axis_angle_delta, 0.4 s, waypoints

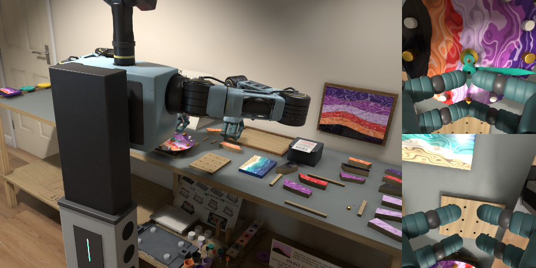R 397 -237 126, 0 0 -100, -100 0 0, 14, tips 19 -15 109, 19 15 109, -19 15 109, -19 -14 109. L 447 34 83, 0 0 -100, 99 -16 0, 4, tips 19 10 109, 19 -10 109, -19 -6 108, -19 6 108. Base. Camera -782 -626 649, 85 38 -38, 42 -91 4

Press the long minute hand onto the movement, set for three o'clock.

right position: 0.0 0.0 0.0; rotation: 0.12 0.78 -0.61 0.3; gripper: 1.3; thumb: 0.0 0.0 0.0; index: 0.0 -0.1 0.0; middle: 0.0 0.0 0.0; ring: 0.0 0.0 -0.1
left position: 0.1 0.1 -0.1; rotation: -0.32 -0.12 -0.94 0.3; gripper: 0.1; thumb: 0.0 -0.2 -0.1; index: 0.0 0.3 -0.2; middle: 0.0 0.2 -0.1; ring: 0.0 -0.2 -0.1
base: 0.0 0.0 0.0
